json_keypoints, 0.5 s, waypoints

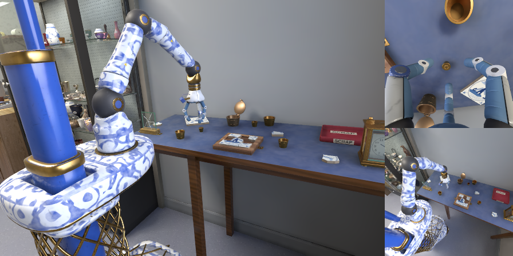R 501 -95 75, 0 0 -100, 67 74 0, 68, tips 0 -42 146, 36 21 146, -37 21 147. Base. Camera -475 -696 399, 80 52 -31, 52 -85 -8
{"arm": {"points": [501.0, -94.2, 195.3, 471.4, -127.4, 75.4, 530.9, -62.2, 75.2], "thumb": [0.0, -42.1, 146.4], "index": [36.3, 21.1, 146.2], "middle": [-36.6, 21.3, 146.5]}, "base": [0.0, 0.0, 0.000]}

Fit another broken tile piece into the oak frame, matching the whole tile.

{"arm": {"points": [519.2, 71.7, 192.3, 512.7, 28.3, 72.2, 526.5, 115.6, 72.5], "thumb": [0.0, -41.9, 146.4], "index": [36.5, 21.3, 146.2], "middle": [-36.7, 21.5, 146.5]}, "base": [-0.1, -0.1, 0.000]}
